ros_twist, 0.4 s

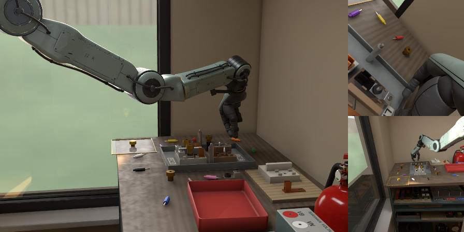R 769 267 91, 17 -16 -97, 3 99 -16, 13, tips 19 34 148, 21 79 150, 8 53 89, -13 48 79. Base. Camera 219 -1144 500, 22 95 -22, 97 -23 0

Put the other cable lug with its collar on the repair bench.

twist: {linear: {x: 0.003, y: 0.008, z: -0.024}, angular: {x: -0.01, y: 0.00, z: 0.01}}
gripper: {position: 0.013}
thumb: {thumb_x: 0.000, thumb_y: 0.000, thumb_z: 0.000}
index: {index_x: 0.000, index_y: 0.000, index_z: 0.000}
middle: {middle_x: 0.000, middle_y: 0.000, middle_z: 0.000}
ring: {ring_x: 0.000, ring_y: 0.000, ring_z: 0.000}
cmd_vel: {linear: {x: 0.000, y: 0.000}, angular: {z: 0.000}}
